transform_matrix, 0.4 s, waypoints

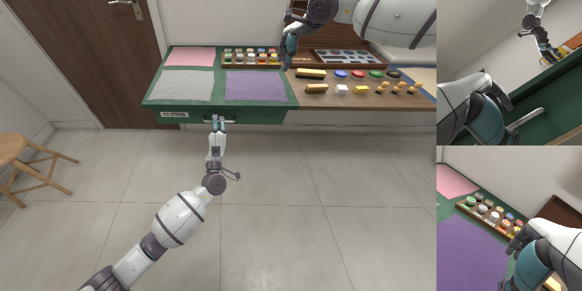R 936 -257 914, 4 1 -100, 100 0 4, 50, tips 21 23 153, 30 93 155, 6 93 155. L 758 6 719, 99 1 -14, -14 -1 -99, 42, tips 21 -27 153, 30 -90 155, 6 -90 154. Base. Camera 253 1 1223, 62 1 -79, 2 -100 0
right matrix: -0.002 0.999 0.038 0.936 1.000 0.002 0.006 -0.257 0.005 0.038 -0.999 0.914; gripper: 0.050; thumb: 0.021 0.023 0.153; index: 0.030 0.093 0.155; middle: 0.006 0.093 0.155
left matrix: 0.012 -0.143 0.990 0.758 -1.000 -0.008 0.011 0.006 0.007 -0.990 -0.143 0.719; gripper: 0.042; thumb: 0.021 -0.027 0.153; index: 0.030 -0.090 0.155; middle: 0.006 -0.090 0.154
base: 0.000 0.000 0.000

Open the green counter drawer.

right matrix: -0.003 0.999 0.038 0.936 1.000 0.002 0.006 -0.257 0.006 0.038 -0.999 0.914; gripper: 0.051
left matrix: 0.003 -0.143 0.990 0.796 -1.000 -0.007 0.003 0.006 0.006 -0.990 -0.143 0.710; thumb: 0.022 -0.027 0.153; middle: 0.005 -0.089 0.154
